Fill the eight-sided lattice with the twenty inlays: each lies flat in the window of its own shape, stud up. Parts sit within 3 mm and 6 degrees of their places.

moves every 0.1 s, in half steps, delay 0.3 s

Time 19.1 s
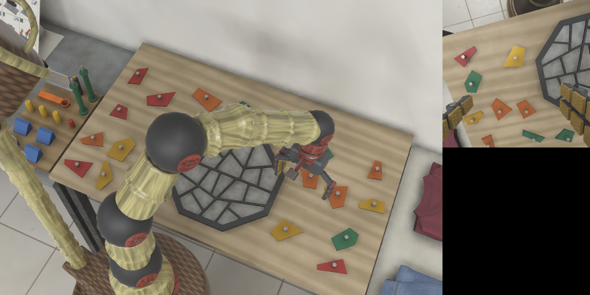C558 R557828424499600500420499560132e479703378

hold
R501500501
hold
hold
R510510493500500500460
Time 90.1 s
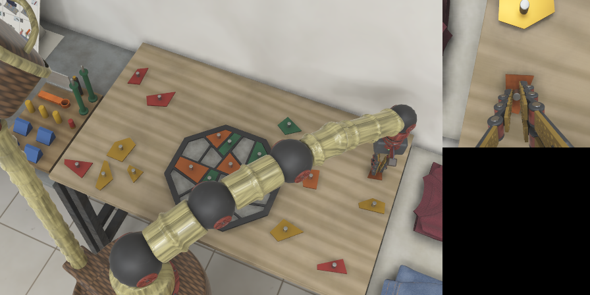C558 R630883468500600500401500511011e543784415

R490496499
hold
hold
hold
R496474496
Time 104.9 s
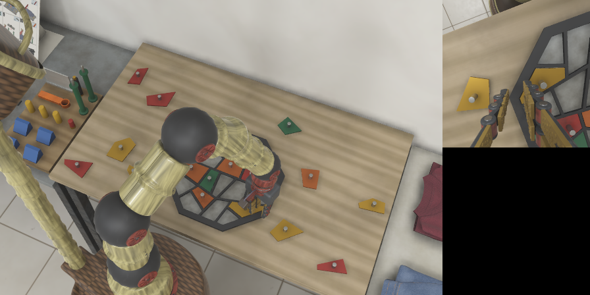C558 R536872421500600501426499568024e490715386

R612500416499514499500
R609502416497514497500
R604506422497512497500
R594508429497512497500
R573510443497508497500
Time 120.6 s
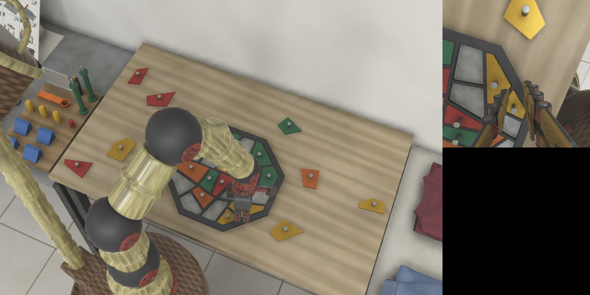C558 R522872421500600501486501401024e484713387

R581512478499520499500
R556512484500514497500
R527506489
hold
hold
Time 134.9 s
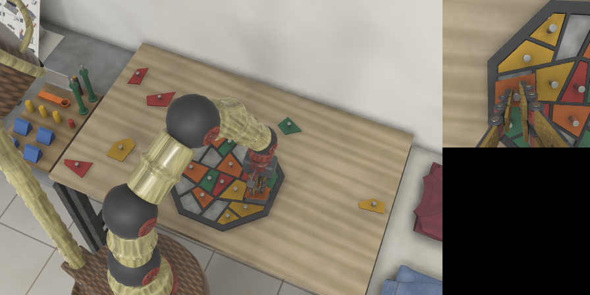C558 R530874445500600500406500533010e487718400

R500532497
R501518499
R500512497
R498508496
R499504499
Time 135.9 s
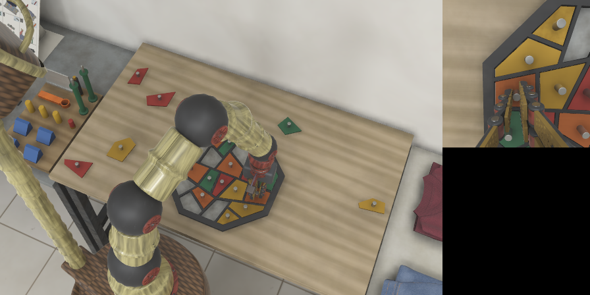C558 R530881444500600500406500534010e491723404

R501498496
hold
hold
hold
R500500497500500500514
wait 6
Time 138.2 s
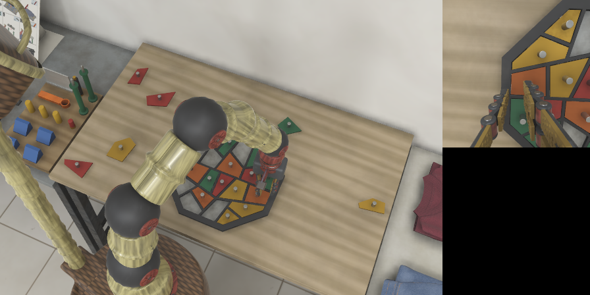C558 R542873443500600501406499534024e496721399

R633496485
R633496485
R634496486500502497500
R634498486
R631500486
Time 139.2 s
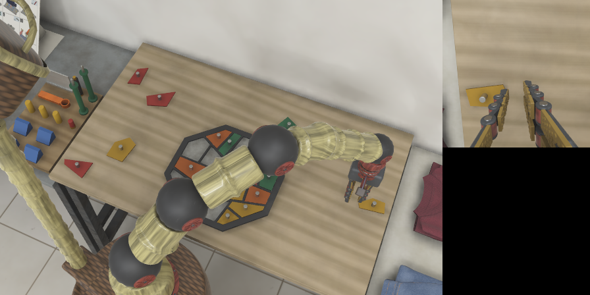C558 R612873436499600500407499536024e533749398

hold
hold
hold
hold
hold
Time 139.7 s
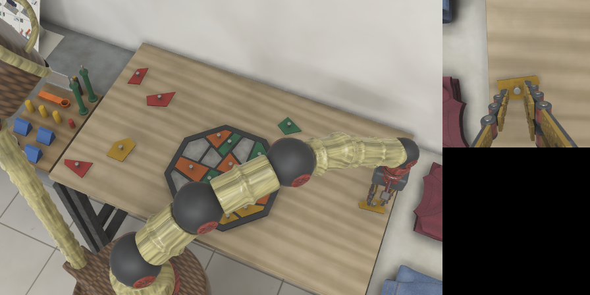C558 R623876435499600500407499536024e538755398

R497498500
R496496502
hold
hold
hold
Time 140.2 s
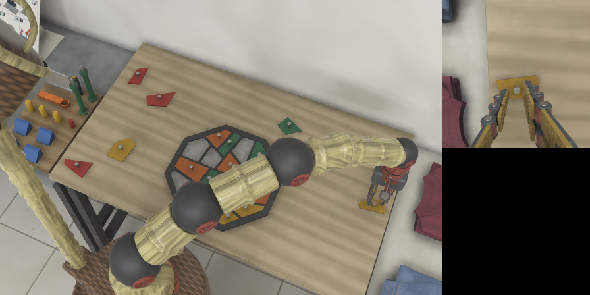C558 R623876436500600500407500536024e538755398

R497518500
R499536499500500500475
R496536499
R499516499
hold
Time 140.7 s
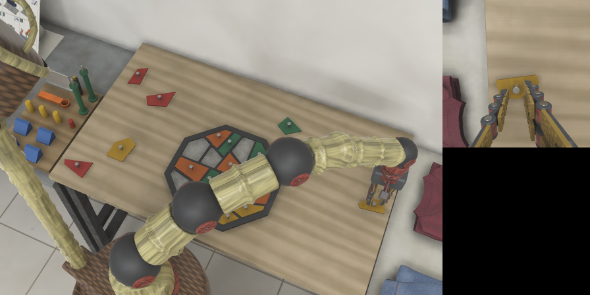C558 R623878436500600500407500536024e539758399

hold
R497494500
hold
hold
hold
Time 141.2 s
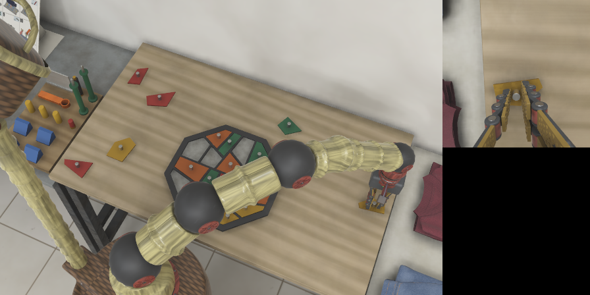C558 R623882436500600500407500536011e539759399

hold
hold
R496496499
hold
hold
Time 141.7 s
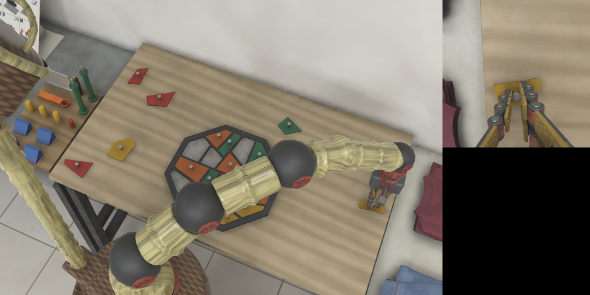C558 R623883436500600500407500537010e539759399

R496474499
R491454497500498500500
R473442499501488499500
R445448500500476500500
R414460501500462500500
R390470503499452501500
R373484504499444501500
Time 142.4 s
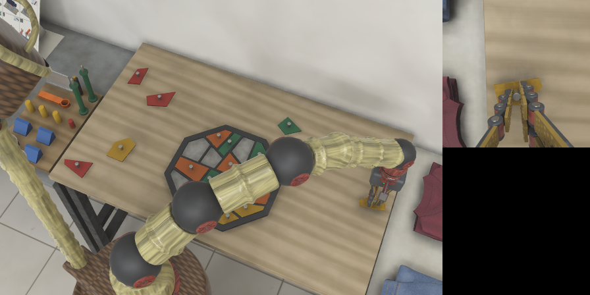C558 R619875436500600501405500531010e534750397

R367488504499440501500
R364494501499438501500
R364496501499438501500
R364496501500436503500
R364496501500436503500
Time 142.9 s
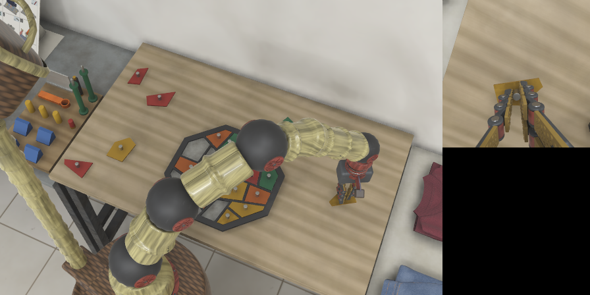C558 R590870436501600500401501485010e515731397

R364496501500438503500
R366496503499440501500
R366496503499438501500
R366496503500438503500
R364498501500438503500
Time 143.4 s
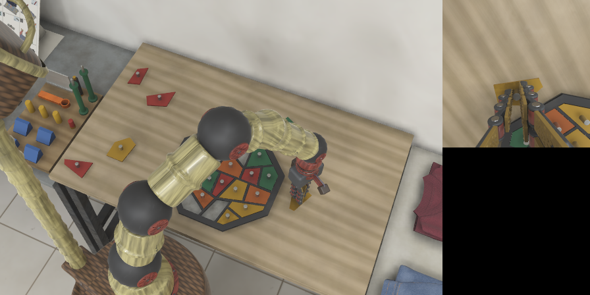C558 R555870437501600500424500435010e496720395

R366498503500438503500
R366498503500438503500
R366496503500438503500
R366498503501438501500
R367500501501438501500
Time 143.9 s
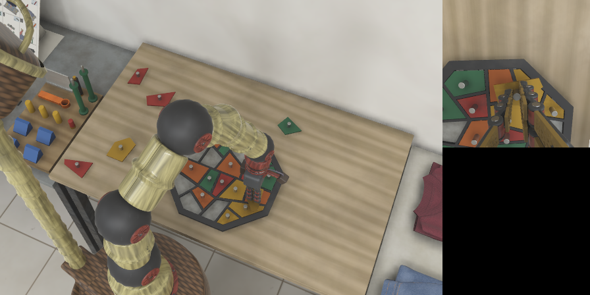C558 R520870437501600500470500404010e478713393

R374504500500442503500
R387508501499448504500
R412510503499458504500
R438510502502470504500
R467506500
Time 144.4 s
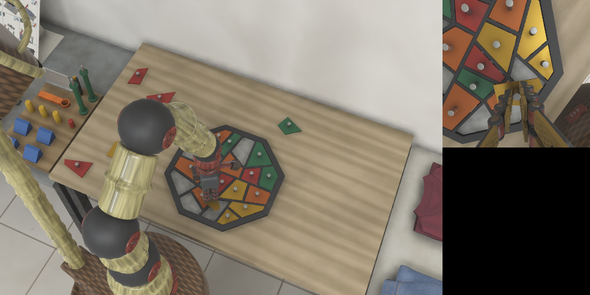C558 R486871438502600500524499403010e463710392

R490500499501496501500
hold
hold
hold
hold
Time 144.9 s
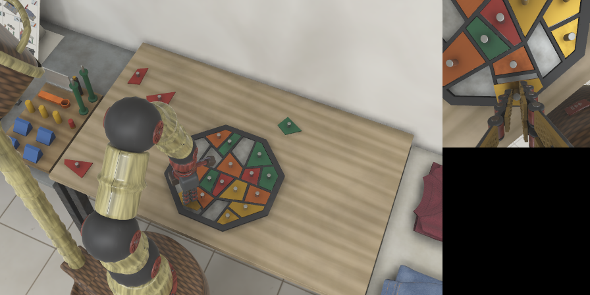C558 R475873438500600500541500409010e460710393

hold
R503496497
hold
hold
hold
R500514497
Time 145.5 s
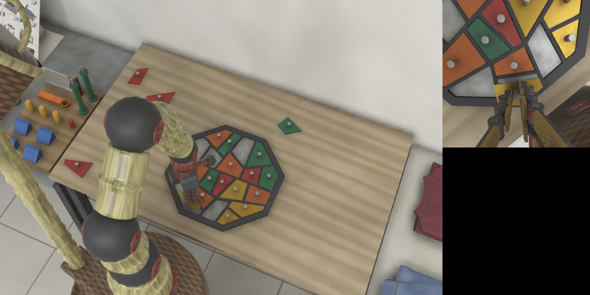C558 R475873438500600500541500409010e460711393

R500530497
R500532497
R501520499
R500512494
R500508494
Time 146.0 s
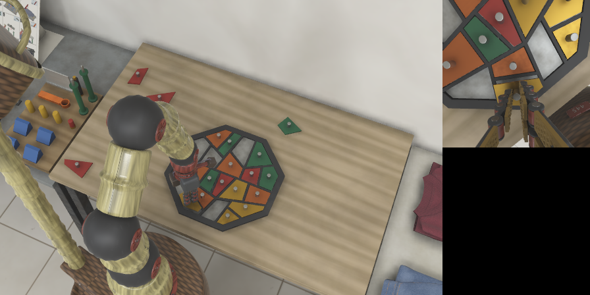C558 R475878438500600500541500409010e462713398

R500506497
hold
hold
R501500499500500500514
hold
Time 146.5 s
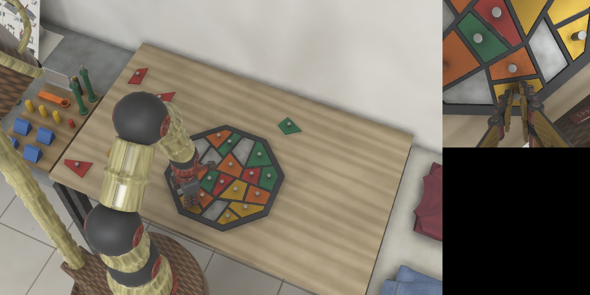C558 R475881438500600500541500409010e462715400

hold
hold
hold
R500498497
hold
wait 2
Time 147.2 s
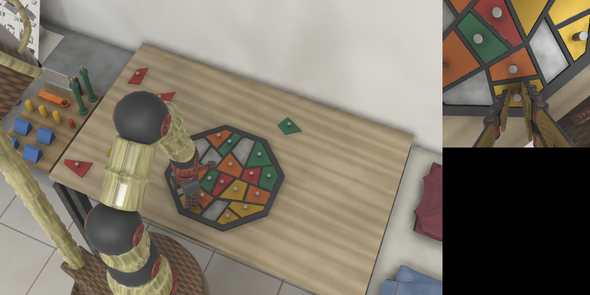C558 R476881438500600500541500409025e463715400

hold
R500472497
R496448499
R479450505
R455470513
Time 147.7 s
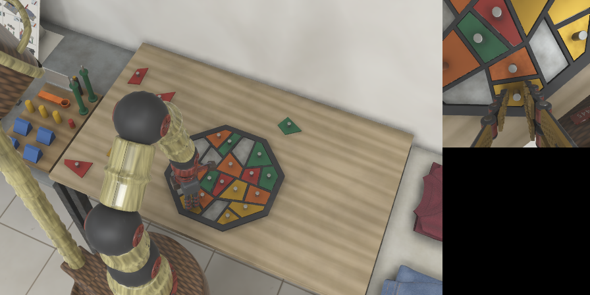C558 R475880438500600500541500409024e462714398

R426484526
R404490538
R387494542
R381494542
R378496542
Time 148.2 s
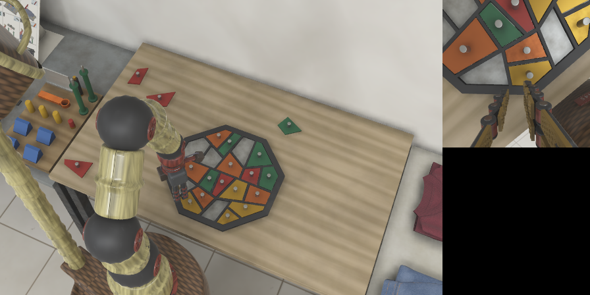C558 R461872443501600500541499409024e454710395

R378496542
R378498542
R377496544
R378498542502502504500
R377498544
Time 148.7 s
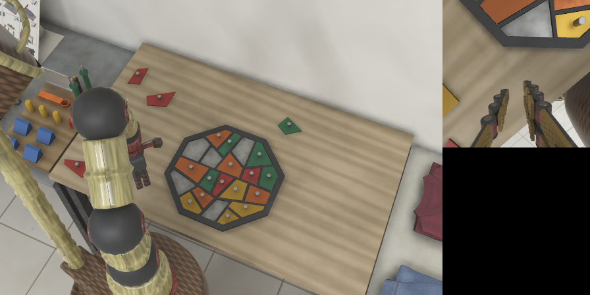C558 R430872455502600500541499409024e440713401

R378498542
R380500543
R385506540
R395510536
R419512528
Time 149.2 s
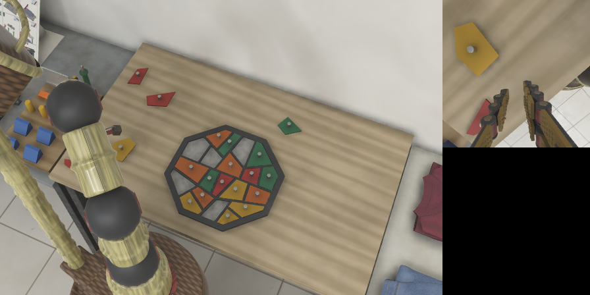C558 R399872466501600500540499408024e425718409

R443510520
R469504509
hold
hold
hold
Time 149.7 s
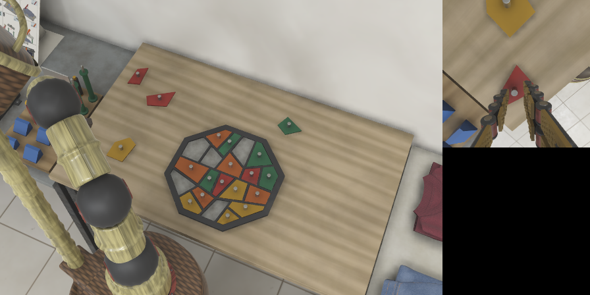C558 R380875473501600500540500408024e415724416

R499520499
R499538499500500500475
R500538497
R500516500
R501504496
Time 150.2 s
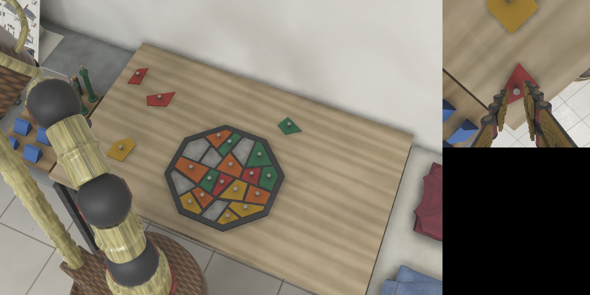C558 R380880473500600500540500408024e414727418

hold
R501496496
hold
hold
hold
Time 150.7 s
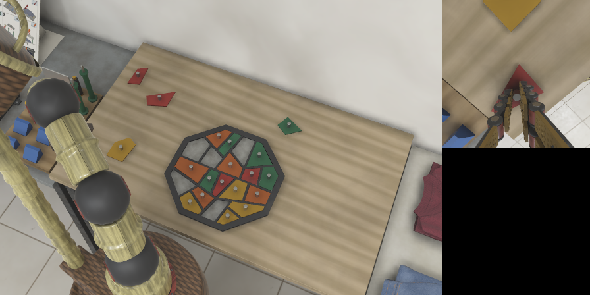C558 R380882473500600500540500408011e413728419

hold
hold
R501494496
hold
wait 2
R500474497
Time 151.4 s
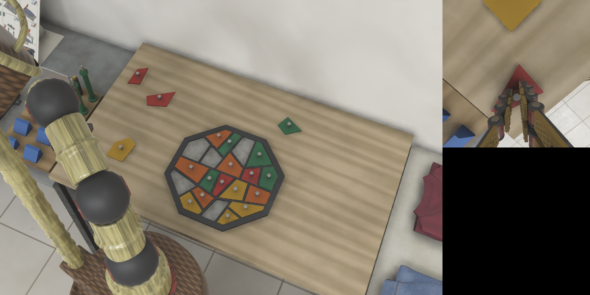C558 R380882473500600500540500408010e413728419

R504454496
R524444492501504501500
R551452487500508500500
R582464483500514500500
R604476480499518499500
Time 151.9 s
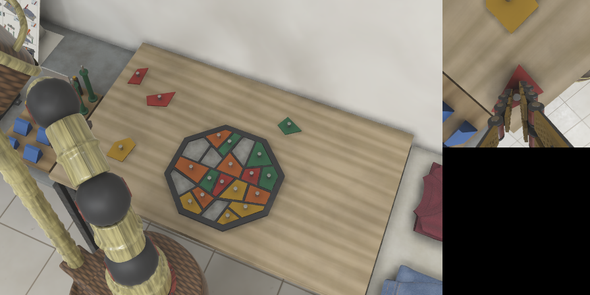C558 R382876472500600500539500408010e416724415

R619486475499520499500
R625488475499522499500
R627494473501522499500
R628496475500522497500
R629498473500522497500
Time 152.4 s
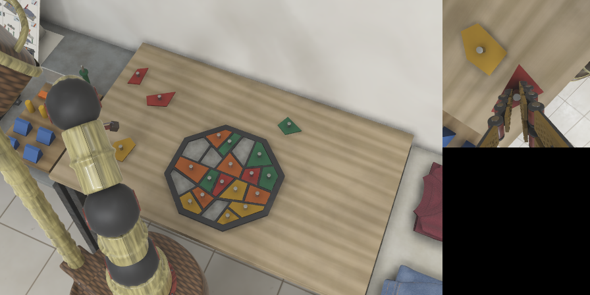C558 R408870468499600500524500403010e431716409

R629498473500524497500
R629498473500524497500
R628500475500522497500
R622504475500520497500
R610508477500520497500
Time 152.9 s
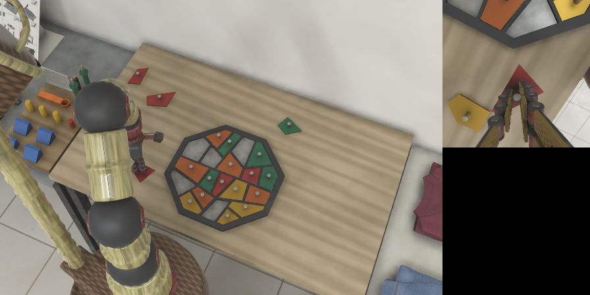C558 R441870462499600500504500400010e446713404

R586510482500516497500
R562510487500510497500
R532506492
R511500494500502497500
hold
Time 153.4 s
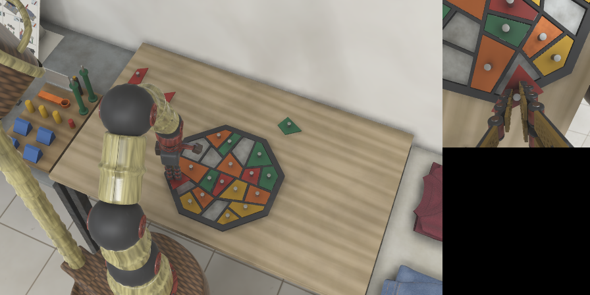C558 R466873457499600501489500401010e457713403

hold
hold
hold
R501498499
R500498500
R500498500
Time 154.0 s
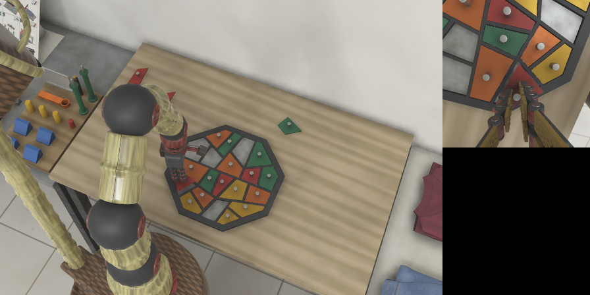C558 R468873457500600500488500401010e457714403

hold
hold
R501514496
R501530496
R500532497
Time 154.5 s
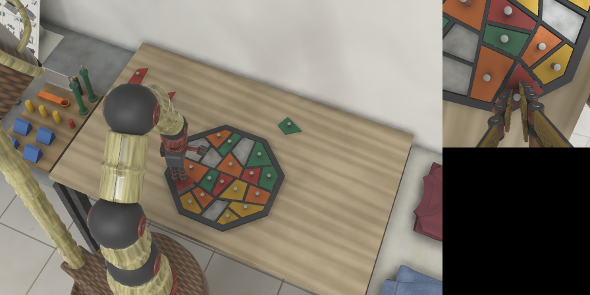C558 R468874457500600500488500401010e457714404

R500520500
R500512497
R500508494
R501504496
hold
